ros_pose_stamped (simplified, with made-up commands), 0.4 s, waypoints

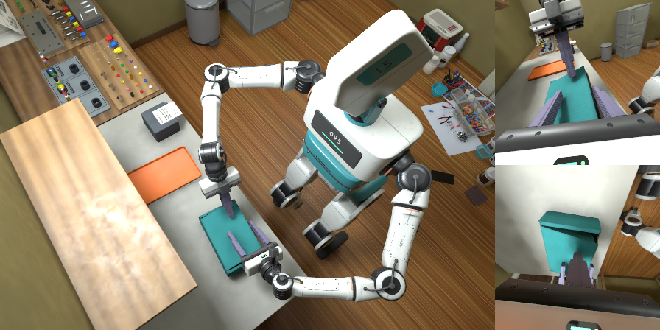R 499 -67 913, 7 50 -86, -99 14 0, 0. L 501 2 895, -9 -91 -41, -98 15 -11, 76. Base. Camera 752 282 2120, -31 -34 -89, -80 60 4
right_pose: {position: {x: 0.4992, y: -0.0672, z: 0.9127}, orientation: {x: -0.632, y: 0.729, z: 0.172, w: 0.196}}
right_gripper: {position: 0.0000}
left_pose: {position: {x: 0.5014, y: 0.0023, z: 0.8952}, orientation: {x: 0.524, y: -0.655, z: 0.388, w: 0.382}}
left_gripper: {position: 0.0764}
base: {forward: 0.0000, left: 0.0000, turn_left: 0.000}

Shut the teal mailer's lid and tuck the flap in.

right_pose: {position: {x: 0.4961, y: -0.0665, z: 0.9040}, orientation: {x: -0.633, y: 0.729, z: 0.172, w: 0.196}}
right_gripper: {position: 0.0005}
left_pose: {position: {x: 0.4897, y: 0.0330, z: 0.9363}, orientation: {x: 0.549, y: -0.677, z: 0.345, w: 0.347}}
left_gripper: {position: 0.0362}
base: {forward: 0.0001, left: 0.0000, turn_left: 0.000}
